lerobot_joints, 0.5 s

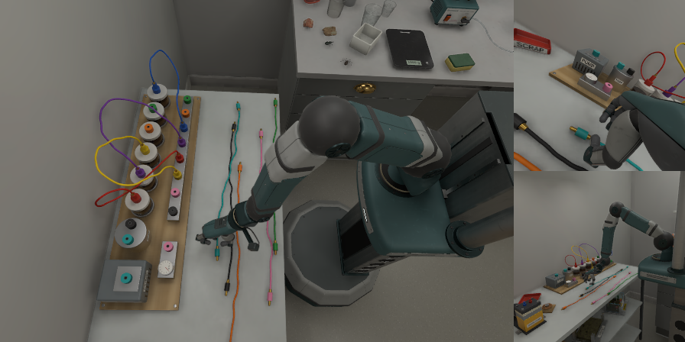R joints -13 50 121 -32 21, 549 143 30, 5 23 -97, 100 -6 3, 16, tips 17 25 107, 17 69 108, 6 44 74. Torso joints 747. Base. Camera 477 358 994, -5 -44 -90, -100 -1 6
{"j1.pos": -13.3, "j2.pos": 50.1, "j3.pos": 121.1, "j4.pos": -32.2, "j5.pos": 21.1, "grip.pos": 17, "thumb_x.pos": 17.2, "thumb_y.pos": 25.4, "thumb_z.pos": 106.7, "index_x.pos": 16.9, "index_y.pos": 69.0, "index_z.pos": 108.0, "middle_x.pos": 6.1, "middle_y.pos": 43.7, "middle_z.pos": 73.9, "t1.pos": 747.4, "forward.pos": 0.0, "left.pos": 0.0, "turn_left.pos": 0.0}

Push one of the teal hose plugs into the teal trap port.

{"j1.pos": -15.4, "j2.pos": 55.7, "j3.pos": 116.8, "j4.pos": -32.7, "j5.pos": 16.5, "grip.pos": 16, "thumb_x.pos": 16.4, "thumb_y.pos": 25.6, "thumb_z.pos": 106.7, "index_x.pos": 16.5, "index_y.pos": 69.5, "index_z.pos": 108.0, "middle_x.pos": 6.6, "middle_y.pos": 43.1, "middle_z.pos": 73.9, "t1.pos": 747.4, "forward.pos": -0.1, "left.pos": 0.0, "turn_left.pos": 0.0}
